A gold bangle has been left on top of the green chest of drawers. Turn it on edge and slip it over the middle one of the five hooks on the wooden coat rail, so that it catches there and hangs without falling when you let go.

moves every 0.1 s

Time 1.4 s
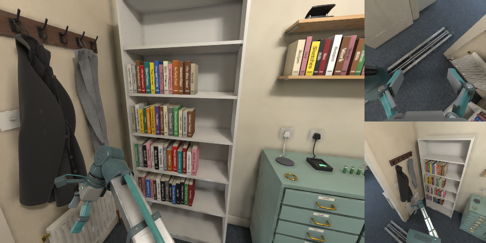C516 R410611346452582468438495579096e452574347

hold
R508500508501504502500
R519499519503510505500
R533498532505517508500
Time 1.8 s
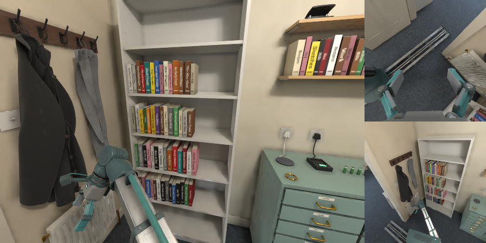C516 R413610349448581472443492582096e455574347

R543497540506521509500
R551497544506524509500
R556497546506524509500
R561497547505524508500
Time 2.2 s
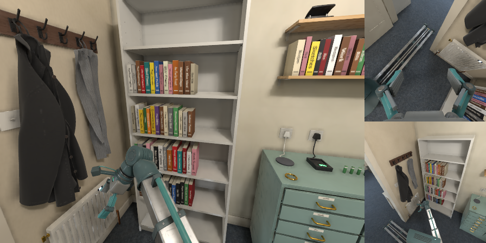C516 R428609362436576491466482592096e474576348

R563497546505524508500
R565497545504523507500
R566497543504522506500
R567497542504522505500
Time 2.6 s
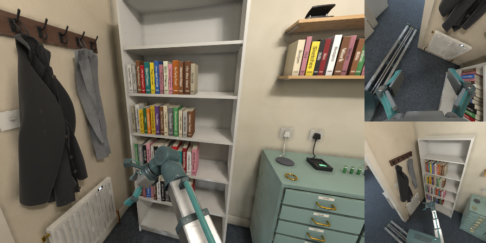C516 R448608376431571511491476597096e495579350

R568498540503521504500
R570499538502521504500
R571499537502520504500
R571500535502520503500
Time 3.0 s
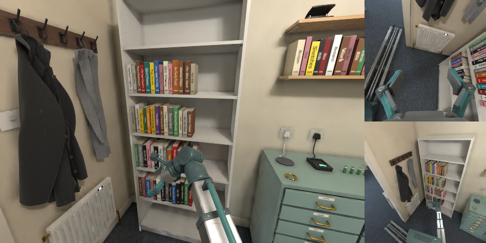C516 R470608389431567528513474596096e513580351

R571500533501519503500
R572501532501519502500
R573502531500519503500
R574502529500518502500
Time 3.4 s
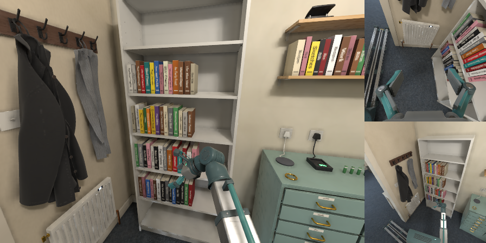C516 R490608397436565540531474592096e529582352

R574503528499518502500
R575503526499518502500
R575504525499517502500
R576504524499517502500
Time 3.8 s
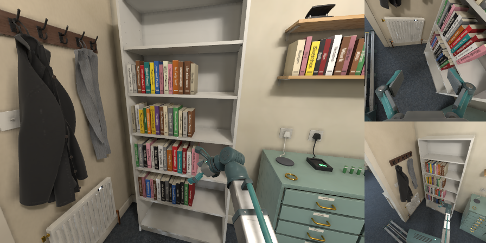C516 R516609407443564552550477583096e546583354

R576504523498517502500
R576504521498517502500
R576505520498516502500
R577505519498516502500
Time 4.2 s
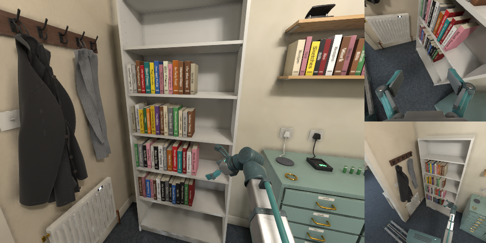C516 R540611413452564560565480574096e562584356

R577505518498516502500
R578505517497516503500
R578506516497516503500
R578507516497515503500
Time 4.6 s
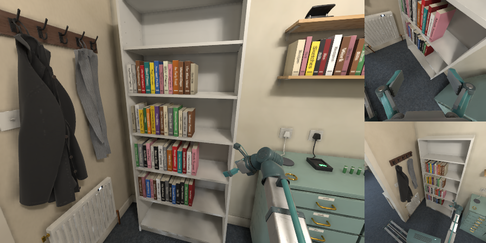C516 R564612419460564565577484562096e578585359

R578507515497515502500
R578506514498515503500
R578506513498515503500
R578506513498514503500
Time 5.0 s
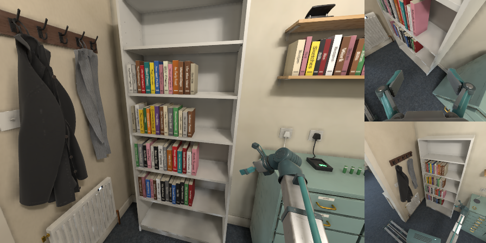C516 R588614423468564570586489550096e595586362

R578506513498514503500
R578506512498514503500
R578506512498514503500
R578506511498513503500
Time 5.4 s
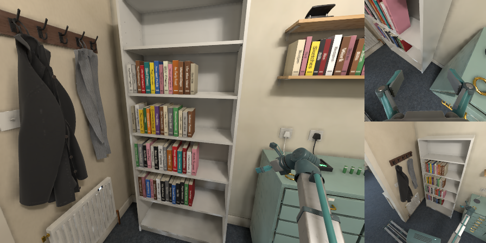C516 R612616427476565572593493537096e612587365

R578505511498513503500
R579505511499513503500
R578504511499513503500
R578505511500513503500
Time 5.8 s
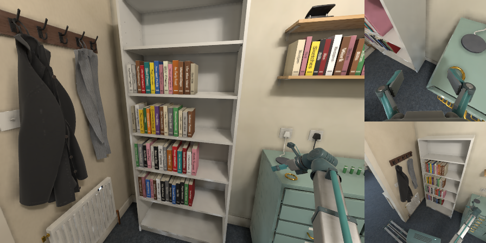C516 R637618431484565574597497524096e631588368

R578504511500513503500
R572504510500511502500
R560503508500509502500
R544502505500507501500
